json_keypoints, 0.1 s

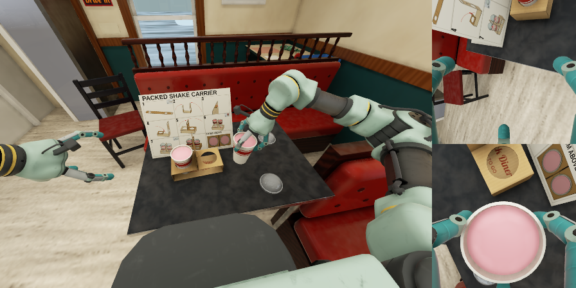R 478 -189 174, 13 33 -93, 62 -76 -19, 79, tips 0 -50 146, 39 22 146, -41 23 146. L 429 298 232, 58 -27 -77, -69 -66 -30, 132, tips 0 74 146, 64 -37 147, -64 -37 147. Base. Camera 105 -14 564, 70 -12 -71, -17 -99 0
{"right": {"points": [462.9, -229.0, 285.8, 447.7, -151.5, 182.9, 509.0, -226.7, 164.5], "thumb": [0.0, -49.9, 146.4], "index": [39.4, 21.8, 146.4], "middle": [-41.3, 22.7, 146.5]}, "left": {"points": [359.3, 329.9, 324.0, 376.9, 247.6, 209.4, 482.1, 348.0, 254.7], "thumb": [0.0, 74.3, 146.3], "index": [64.1, -37.1, 146.7], "middle": [-64.1, -37.2, 147.0]}, "base": [0.0, 0.0, 0.000]}

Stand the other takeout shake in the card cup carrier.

{"right": {"points": [490.4, -176.9, 281.2, 468.0, -107.7, 176.9, 530.8, -161.4, 161.6], "thumb": [0.0, -38.6, 145.3], "index": [21.2, 10.1, 142.3], "middle": [-21.5, 12.7, 142.1]}, "left": {"points": [359.3, 330.2, 323.8, 376.8, 247.8, 209.3, 482.1, 348.3, 254.7], "thumb": [0.0, 74.2, 146.4], "index": [63.6, -36.6, 146.7], "middle": [-64.5, -37.3, 147.0]}, "base": [0.1, 0.1, 0.000]}
